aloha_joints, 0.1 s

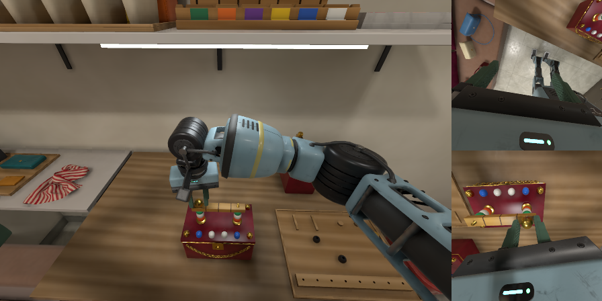R joints 99 7 -81 85 -99 97 74, 469 27 996, 0 0 -100, -4 100 0, 30. L joints 133 69 -75 130 -56 112 -111, 289 301 1205, 0 0 -100, 0 -100 0, 110. Torso joints 474. Base. Head -7 37. Camera 154 -10 1408, 79 -10 -60, -12 -99 0
[2.316, 1.206, -1.310, 2.272, -0.981, 1.954, -1.938, 1.00, 1.732, 0.124, -1.414, 1.481, -1.726, 1.693, 1.299, 0.27, 0.474, 0.000, 0.000, 0.000, -0.121, 0.650]

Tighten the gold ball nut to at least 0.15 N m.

[2.316, 1.206, -1.310, 2.272, -0.981, 1.954, -1.938, 1.00, 1.747, 0.125, -1.433, 1.480, -1.708, 1.678, 0.846, 0.27, 0.474, 0.000, 0.000, 0.000, -0.122, 0.650]
